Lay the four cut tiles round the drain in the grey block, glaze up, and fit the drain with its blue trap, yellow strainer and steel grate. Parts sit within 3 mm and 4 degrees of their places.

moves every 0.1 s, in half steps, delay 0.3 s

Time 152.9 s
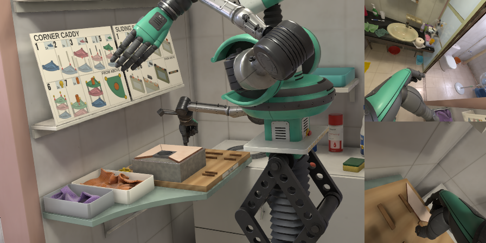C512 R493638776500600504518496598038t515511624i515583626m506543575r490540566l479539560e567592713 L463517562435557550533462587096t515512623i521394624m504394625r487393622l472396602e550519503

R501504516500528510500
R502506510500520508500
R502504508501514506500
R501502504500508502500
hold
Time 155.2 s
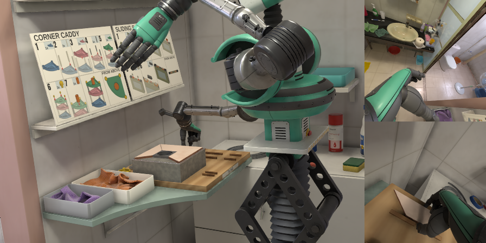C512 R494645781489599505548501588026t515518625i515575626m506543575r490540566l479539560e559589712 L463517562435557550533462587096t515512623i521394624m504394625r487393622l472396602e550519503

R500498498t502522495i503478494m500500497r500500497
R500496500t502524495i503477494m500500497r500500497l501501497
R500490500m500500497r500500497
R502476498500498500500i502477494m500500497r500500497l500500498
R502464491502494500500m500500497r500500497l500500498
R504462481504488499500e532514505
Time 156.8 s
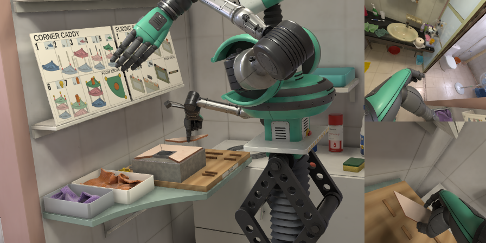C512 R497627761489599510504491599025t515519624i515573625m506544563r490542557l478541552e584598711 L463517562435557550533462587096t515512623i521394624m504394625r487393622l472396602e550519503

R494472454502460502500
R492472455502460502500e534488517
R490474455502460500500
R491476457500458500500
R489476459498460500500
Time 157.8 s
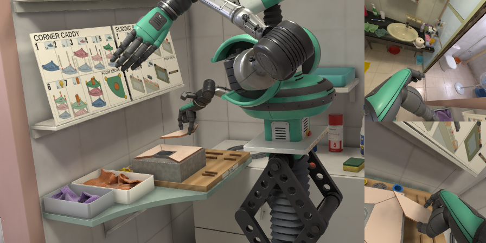C512 R493614738484599503438487577025t515519624i515573625m506545563r490543556l478542551e599593718 L463517562435557550533462587096t515512623i521394624m504394625r487393622l472396602e550519503

R478482466498460500500
R479484468498460498500
R477484468498460498500
R477484468498460498500
R477484468497460497500
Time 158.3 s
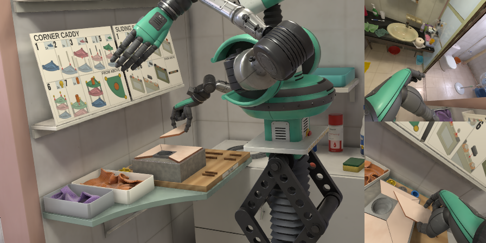C512 R488609728484599496414488550025t515519624i515573625m506545563r490543556l478542551e598589722 L463517562435557550533462587096t515512623i521394624m504394625r487393622l472396602e550519503

R477484468497460497500
R474484467500460498500
R475484469500460498500
R475484469499458496500
R475484469497458497500
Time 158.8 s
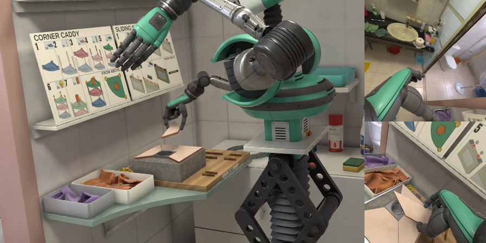C512 R482605720489599490402491517025t515519624i515573625m506545563r490543556l478542551e591586725 L463517562435557550533462587096t515512623i521394624m504394625r487393622l472396602e550519503

R474484467500460498500
R476484466500460498500
R476484466500460498500
R474484467499460496500
R474486467501460496500
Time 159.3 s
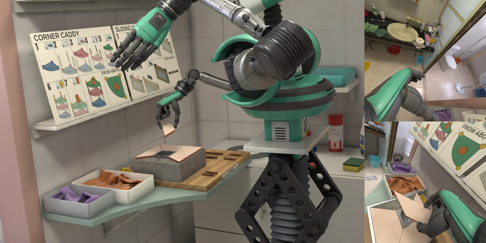C512 R476602711496599487402493481025t515519624i515573625m506545563r490543556l478542551e579583726 L463517562435557550533462587096t515512623i521394624m504394625r487393622l472396602e550519503

R474488467502460498500
R476492466502460498500
R476496466502460498500
R477498468502462498500
R477504470500464498500
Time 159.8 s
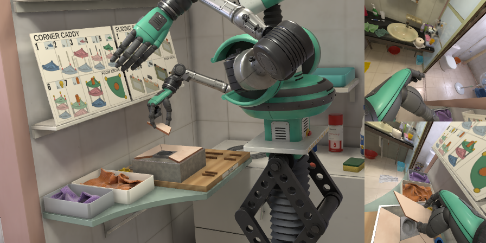C512 R470598703504599487415496447025t515519624i515573625m506545563r490543556l478542551e564580724 L463517562435557550533462587096t515512623i521394624m504394625r487393622l472396602e550519503

R480510472502466498500
R482520473502470500500
R485528477502474500500
R486538481502476500500
R488550482502480500500
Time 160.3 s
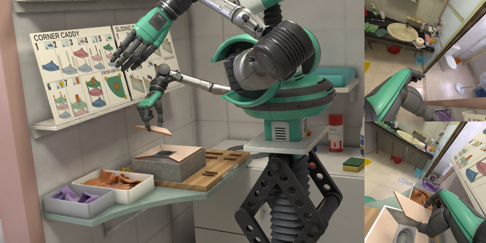C512 R464600695509599491437499422025t515519624i515573625m506545563r490543556l478542551e551576719 L463517562435557550533462587096t515512623i521394624m504394625r487393622l472396602e550519503

R491564488500486500500
R496572493500492500500
R499562496500496500500
R500546498
R500526500
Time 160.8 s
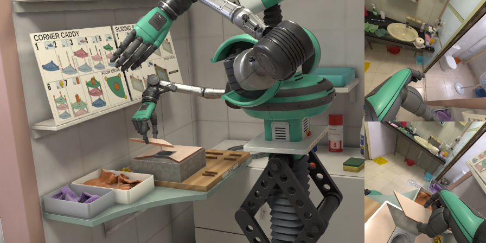C512 R461613691511599493452499412025t515519624i515573625m506545563r490543556l478542551e547577713 L463517562435557550533462587096t515512623i521394624m504394625r487393622l472396602e550519503

hold
hold
hold
hold
hold
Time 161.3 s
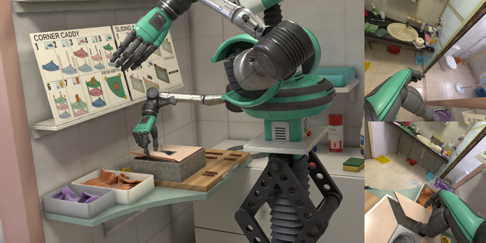C512 R461621690511599493453499412025t515519624i515573625m506545563r490543556l478542551e547578712 L463517562435557550533462587096t515512623i521394624m504394625r487393622l472396602e550519503

R500506498497500495500
R502514498496502489500
R502522498496502491500
R502524500497500495500
R502516500
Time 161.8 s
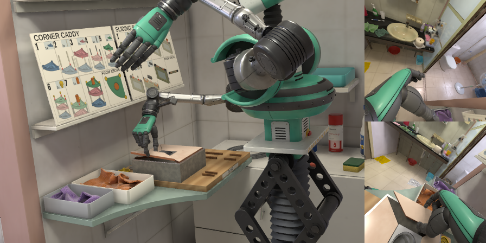C512 R461622690513599492452499412025t515519624i515573625m506545563r490543556l478542551e545578711 L463517562435557550533462587096t515512623i521394624m504394625r487393622l472396602e550519503

hold
R500500500
hold
hold
Rt502518496i502482496
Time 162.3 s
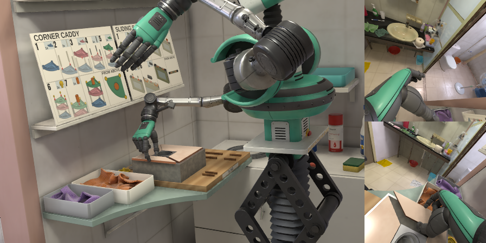C512 R462626690517598490452500412025t515519624i515573625m506545563r490543556l478542551e544578709 L463517562435557550533462587096t515512623i521394624m504394625r487393622l472396602e550519503

R500500500t500506499i500494499
Rt500499500i500501500
R500500500502500498500t500499500i500501500
R503494495511500494500t500498500i500502500
R508490490520500490500t500498500i500502500
R512490489526500486500t500496500i500504500
R513492493524500487500t500497500m500499504r500498504l500498503
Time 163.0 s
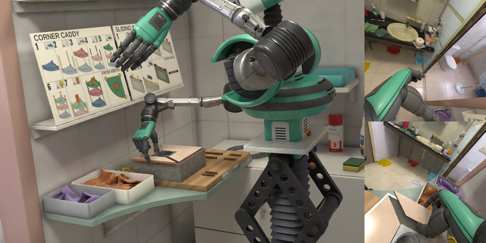C512 R462626690518598491452501412029t515517624i515575625m506545563r490543556l478542551e544578709 L463517562435557550533462587096t515512623i521394624m504394625r487393622l472396602e550519503

R510494500515500493500t500499500m500500506l500499503
R508498509505500497500m500500506r500498507l501498506
R509502514m500500506l501500504
R507502515m500499505l500500503
R507500515r500500502l500500502
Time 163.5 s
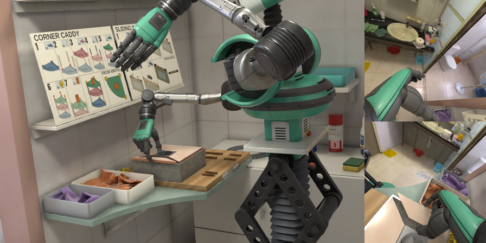C512 R465624689527596508453520414034t515514624i515579625m506545567r490541559l478541553e543576710 L463517562435557550533462587096t515512623i521394624m504394625r487393622l472396602e550519503

R507500513i500499500r500500502
R506500511
R506500507
R503500505l501499501
R500498502i500498500
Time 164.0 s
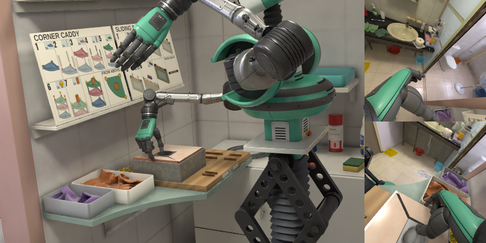C512 R466625693527596508453520414033t515514624i515580625m506544573r490541565l478540558e545577711 L463517562435557550533462587096t515512623i521394624m504394625r487393622l472396602e550519503

R498492498
R496486493
R496480493
R499476496i500501500m500500501
R500482500r500500501
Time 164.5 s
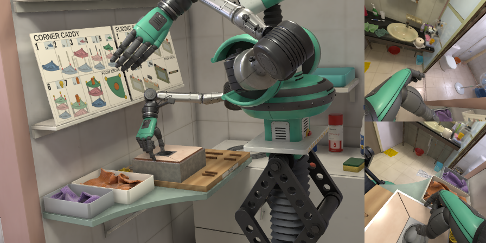C512 R467624693527596508453520414033t515514624i515579625m506544573r490541565l479539559e545576712 L463517562435557550533462587096t515512623i521394624m504394625r487393622l472396602e550519503

hold
hold
hold
hold
R500498500 L500504500
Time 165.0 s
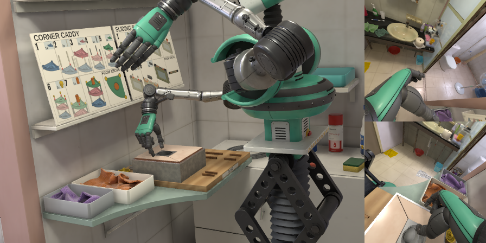C512 R466620692527596508453520414033t515514624i515579625m506544574r490541566l479539559e544575712 L463517562435557550533462587096t515512623i521394624m504394625r487393622l472396602e550519503

Re499502506 L500510500e504508501
R500498500e498510509 L500516500e505514503
Re498520509 L500522500e503524503
R500496498e496526509 L500528500e503530503
Re496528509 L498532500e503534505
Re494532511 L500538500e503538505
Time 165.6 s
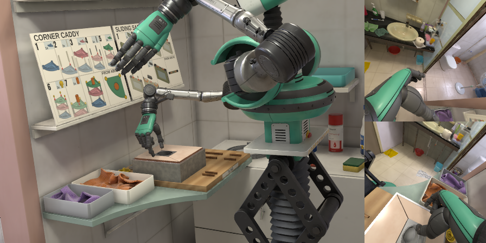C512 R466620692527596508453520414033t515514624i515579625m506544574r490541566l479539559e544577713 L463520562435558550533462587096t515512623i521394624m504394625r487393622l472396602e551522504

Re492532512 L500538500e503542505
Re492534512 L500542500e503546505
Re490534510 L500542500e503546505
Re490534510 L500542500e504546507
Re490534510 L500540500e504546507
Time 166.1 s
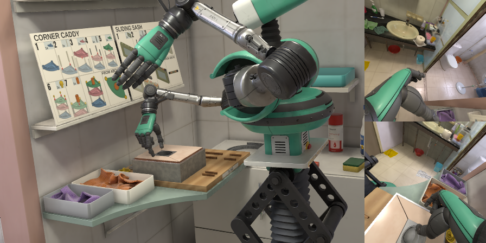C512 R466620692527596508453520414033t515514624i515579625m506544574r490541566l479539559e543585716 L462530562435557550533462587096t515512623i521394624m504394625r487393622l472396602e552532505

Re488534511 L500536500e502544508
R500498500e490530508 L502532500e504540507
R500500500e491524506 L502528500e503534505
Re493518506 L502522500e505526505
L502516498e505518505
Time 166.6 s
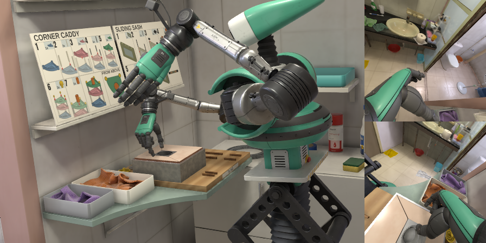C512 R466620692527596508453521414033t515514624i515579625m506544574r490541566l479539559e540594719 L462541563435557550533462587096t515512623i521394624m504394625r487393622l472396602e553544507

R500502500 L502510498
hold
hold
L500500502
hold
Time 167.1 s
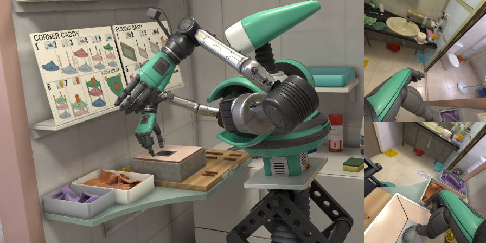C512 R466620692527596508453520414033t515514624i515579625m506544574r490541566l479539559e539597719 L463544562435557550533462586096t515512623i521394624m504394625r487393622l472396602e554548508

hold
R499500516502498508500t500496500i500504500
R497500533502498518500t500494500i500506500
R495500554502496528500
R493502565501494535500
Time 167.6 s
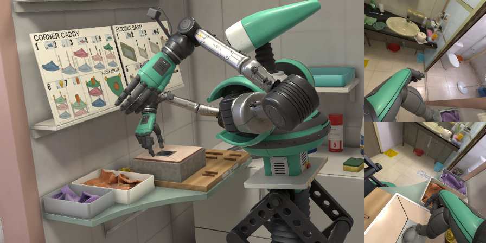C512 R466620693525596509453520414034t515514624i515580625m506544574r490541566l479539559e540597720 L463544562435557550533462587096t515512623i521394624m504394625r487393622l472396602e554548508

R492504575502496538500
R490506580502496540500
R487506584504498540500
R484506589506498540500
R478510597510498537500
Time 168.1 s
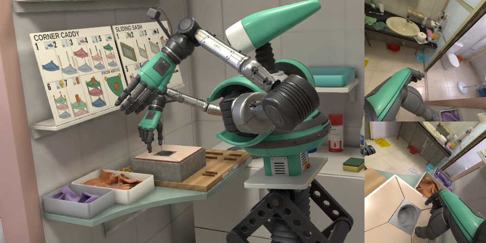C512 R463621710495599511452507412041t515508624i515585625m506544574r490541566l479539559e551600727 L463544562435557550533462586096t515512623i521394624m504394625r487393622l472396602e554548507

R474514600511498532500
R474514589511500524500
R477516574510500518500
R481522555509500512500
R486530540508500509500
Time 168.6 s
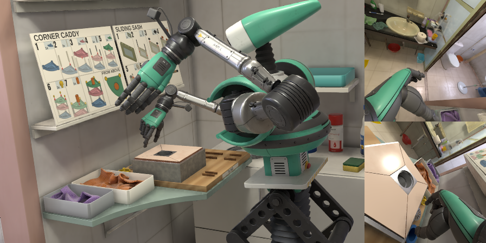C512 R456623734466592517452499412041t515508624i515585625m506544574r490541566l479539559e558601730 L463544563435557550533462586096t515512623i521394624m504394625r487393622l472396602e554548507

R492534522
R498534509
R500524502
hold
hold
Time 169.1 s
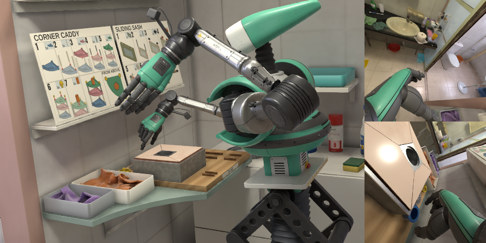C512 R453630744460589522453500412042t515508624i515585625m506544574r490541566l479539559e557602729 L463544562435557550533462587096t515512623i521394624m504394625r487393622l472396602e554548507

hold
hold
R497514497500500502500
R495528497
R497532497
R498524498
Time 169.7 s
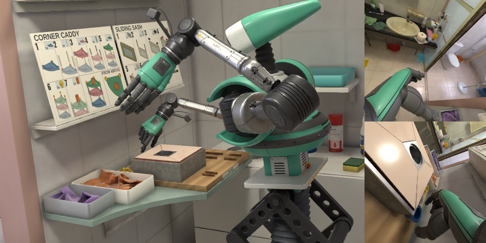C512 R453632744460589522452500412042t515508624i515585625m506544574r490541566l479539559e557603729 L463544562435557550533462587096t515512623i521394624m504394625r487393622l472396602e554548507

R500514500
R500506500
hold
hold
Rt500507500i500495500
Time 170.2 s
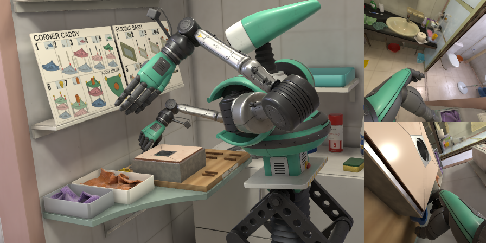C512 R452638743459589522452500412042t515508624i515585625m506544574r490541566l479539559e558604728 L463544562435557550533462587096t515512623i521394624m504394625r487393622l472396602e554548507

R500502500t500512500i500489500
Rt500513500i500488500
Rt500510500i500489500
Rt500501500i500497500
Rt501504499i501494499m500500497r500500497l500500498
R500498500
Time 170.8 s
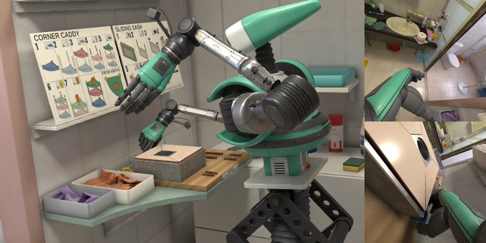C512 R452638743459589522452500412029t515517625i515577626m506544574r490541566l479539559e557605728 L463544562435557550533462587096t515512623i521394624m504394625r487393622l472396602e554548507

Rt501510499i501491499m500500497r500500497l501500497
R500494500m500500497r500500497
R502490500t500509499m500500497r500500497l501501498
R502470500m500500497r500500497l500500498
R502450498498500500500m500500497r500500497l500500498
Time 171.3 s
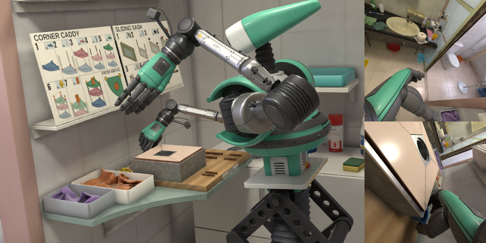C512 R452638743459589522453500412026t516518625i515575626m506544570r490540562l479539556e557604728 L463544562435557550533462587096t515512623i521394624m504394625r487393622l472396602e554548507

R503426495m500500497l500500498
R508412490498500502500m500500497r500501498
R514410481499500504500
R518420472499500504500i501492499m500501499l500501499
R525434464497500507500r499501499
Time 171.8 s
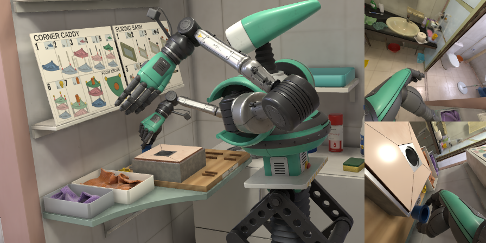C512 R453624742459588521453499412026t515518624i515575626m506544566r490540559l479540553e558601730 L462544562435557550533462587096t515512623i521394624m504394625r487393622l472396602e554548507

R530446459496500509500
R538462449496500509500
R542474440496500509500
R550488426496500509500
R554496417496498509500
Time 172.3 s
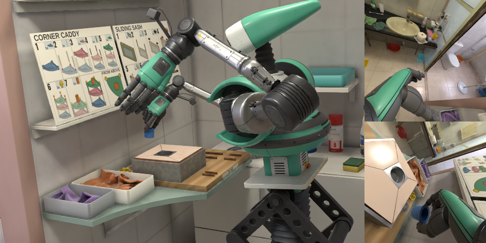C512 R460608732453586520453494412027t515518624i515574626m506545564r490542558l479541552e564602733 L462544562435557550533462587096t515512623i521394624m504394625r487393622l472396602e554548507

R548508418498498502500
R538518429501498496500
R523528444502500489500
R513534456503500485500
R504532471504498483500
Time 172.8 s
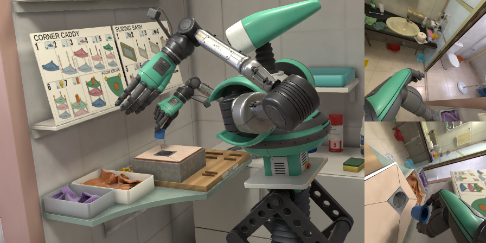C512 R472607713449584519453491412027t515518624i515574626m506545564r490542558l479541552e577608732 L463544562435557550533462587096t515512623i521394624m504394625r487393622l472396602e554548507

R500524480505498485500
R500512490
hold
hold
hold
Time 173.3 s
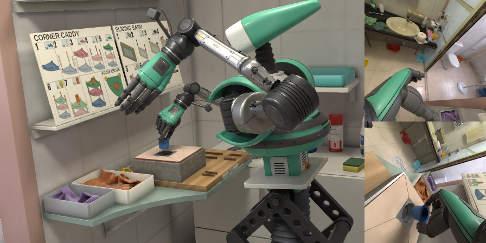C512 R473614706459589521453500412027t515518624i515574626m506545565r490542558l479541552e574608731 L462544562435557550533462587096t515512623i521394624m504394625r487393622l472396602e554548507

hold
R498506500504500499500
R498512498510500498500
R498516498514500497500
R498518498516500497500
R500524498513500495500
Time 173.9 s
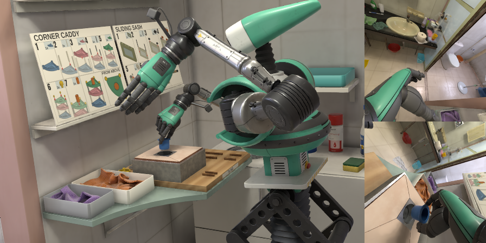C512 R473615706460589523453501412027t515518624i515574626m506545565r490542558l479541552e574608731 L463544562435557550533462587096t515512623i521394624m504394625r487393622l472396602e554548508

R500528498509500496500
R500528500
R500524500
R502514502
hold
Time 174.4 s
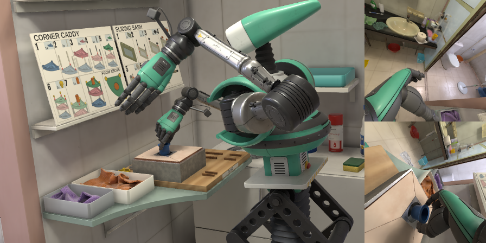C512 R473621706462587532453512412027t515518624i515574626m506545565r490542558l479541552e574609731 L463544562435557550533462587096t515512623i521394624m504394625r487393622l472396602e554548507

hold
R500498498
Rt500506499i500495499
Rt500502500i500498500
Rt500499500i500501500
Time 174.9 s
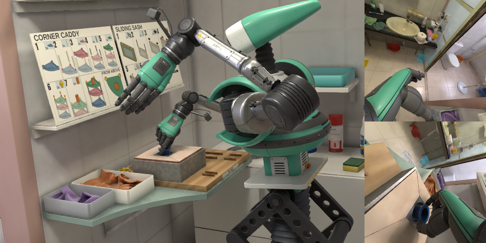C512 R473624706462587532453512412027t515518624i515574626m506545565r490542558l479541552e575609731 L463544562435557550533462587096t515512623i521394624m504394625r487393622l472396602e554548507

Rt500499500i500501500
Rt500498500i500502500
Rt500498500i500502500
Rt500495500i500506500m500500502r500500501l500500501
Rt500495500i500506500m500499505r500498503l500498503
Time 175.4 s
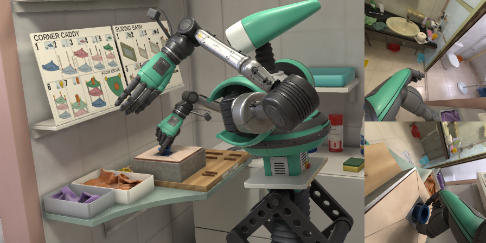C512 R473624706462587532453512412029t515516625i515576626m506545565r490542558l479541552e575609731 L463544562435557550533462587096t515512623i521394624m504394625r487393622l472396602e554548507

Rm500499507r500499506l500499505
Rm500499506
Rm500500504r500500504l501500503
R500498500m500500503
R500496500r500500502l500500502
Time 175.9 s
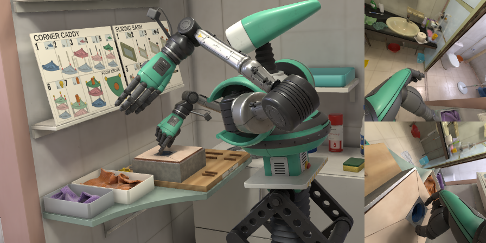C512 R473624706462587532453512412037t515511625i515583626m506544571r490540563l478539557e575609731 L463544562435557550533462587096t515512623i521394624m504394625r487393622l472396602e554548507

R500490500r500500502l500500502
R500484500
R500476500
R500472500
R500480500
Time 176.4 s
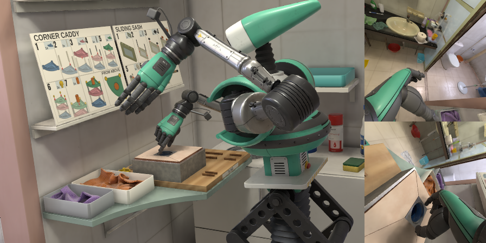C512 R473622706462587532453512412038t515511625i515583626m506544574r490540566l478539560e574609731 L463544562435557550533462587096t515512623i521394624m504394625r487393622l472396602e554548507

hold
hold
hold
R488500502498508500500t500505500i500495500
R472500504498518500500t500511500i500489500
R458502505496528499500t500511500i500489500
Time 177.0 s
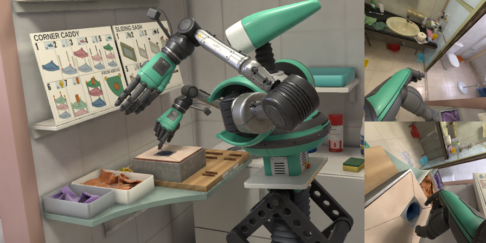C512 R473618706462587532453512412038t515511625i515583626m506544574r490540566l478539560e572607731 L463544562435557550533462587096t515512623i521394624m504394625r487393622l472396602e554548507

R448502505494536499500t500511500i500488500
R444502506494540499500t500509500i500494500
R442502506494540501500t500503500i500494500
R442502506494540501500t500503500
R442502506494540501500t500504499i500493499r500500499l501500499
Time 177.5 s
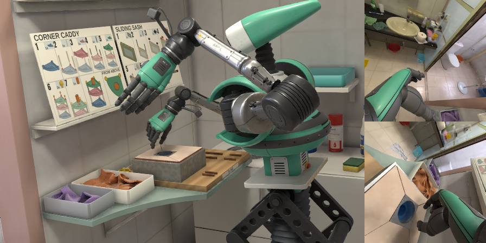C512 R463619707472589537433510426016t515525625i515568626m506544574r490540566l478539560e563608728 L463544562435557550533462587096t515512623i521394624m504394625r487393622l472396602e554548508

R442504506494540501500t500502500i500499500r501500500l501500500
R442504508495540503500i500501500r501500500
R442502508495540503500r500500501
R442504508495540503500r499500500
R444508508495540505500
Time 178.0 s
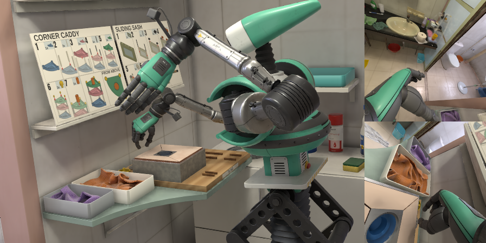C512 R449620709486591539412506454011t515528624i515564626m506544574r491540566l479539560e550607721 L463544562435557550533462587096t515512623i521394624m504394625r487393622l472396602e554548508

R446516507495538505500
R452526506497532505500
R460534506497528503500
R472548504498522502500
R480558502498514502500
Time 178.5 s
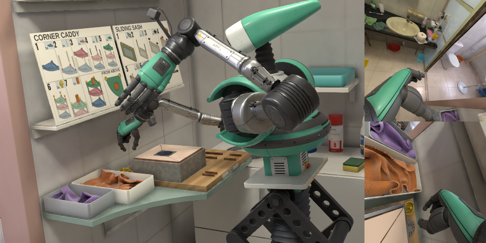C512 R435623711496592538401502485012t515528625i515565626m506544574r490540566l479539560e539604712 L463544562435557550533462587096t515512623i521394624m504394625r487393622l472396602e554548508

R490558500500506502500
R497546503
R500524500
R500508500
hold
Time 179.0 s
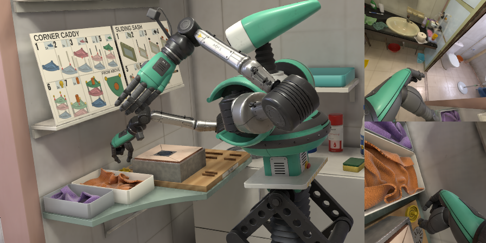C512 R431636712500593537400501497012t515528625i515565626m506544574r490540566l479539560e537607707 L463544562435557550533462587096t515512623i521394624m504394625r487393622l472396602e554548508

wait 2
R500502500495502497500
R500504498492502491500
R499508496492500490500
R499510496494500491500
R502516498495502495500
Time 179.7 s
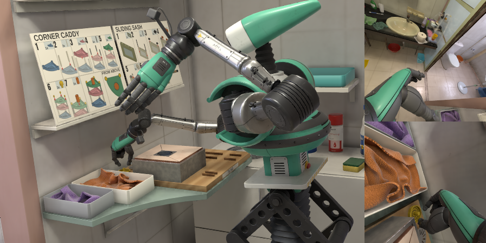C512 R431638712501593535400502497012t515528625i515565626m506544574r490540566l479539560e536606707 L463544562435557550533462587096t515512623i521394624m504394625r487393622l472396602e554548507

R502518498
hold
R500504500
hold
hold
